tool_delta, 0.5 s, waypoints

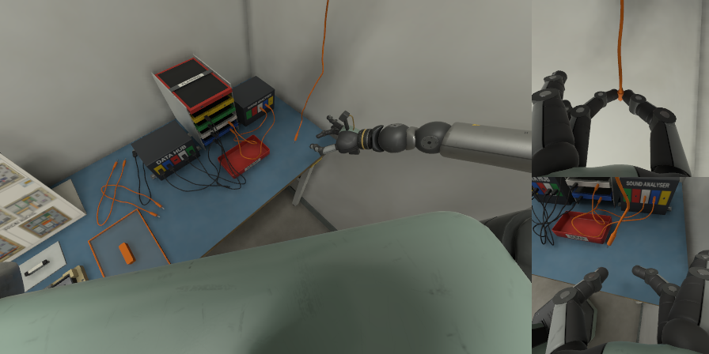R 182 530 435, -69 58 44, 53 -1 85, 34, tips 0 -27 145, 23 101 131, 0 25 147, -23 102 129. L 129 63 504, 42 52 75, -88 1 48, 3, tips 0 11 144, 23 -80 145, 0 -9 146, -23 -84 143. Base. Camera 659, 0 88 48, 100 0 0

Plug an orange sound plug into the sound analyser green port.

R501500503504500497501t500500500i500503497m500500500r500500500 L500500500500500500497t500487494i500500500m500521489r500496496 B500500500
